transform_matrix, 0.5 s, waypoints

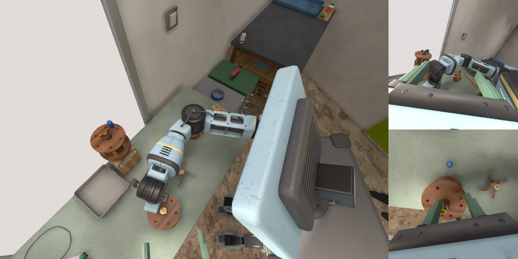R 492 -14 973, 0 -2 -100, -16 -99 1, 56. L 399 118 1297, 28 -95 -12, -95 -29 10, 110. Base. Camera 379 101 1757, -1 -51 -86, -100 -7 5
right matrix: 0.987 -0.160 0.005 0.492 -0.160 -0.987 -0.015 -0.014 0.007 0.014 -1.000 0.973; gripper: 0.056
left matrix: 0.127 -0.952 0.279 0.399 -0.082 -0.291 -0.953 0.118 0.988 0.098 -0.115 1.297; gripper: 0.110
base: 0.000 0.000 0.000

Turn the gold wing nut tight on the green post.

right matrix: 0.996 -0.085 0.009 0.467 -0.085 -0.996 -0.015 -0.028 0.010 0.014 -1.000 0.972
left matrix: 0.127 -0.952 0.279 0.399 -0.082 -0.291 -0.953 0.118 0.988 0.099 -0.115 1.297
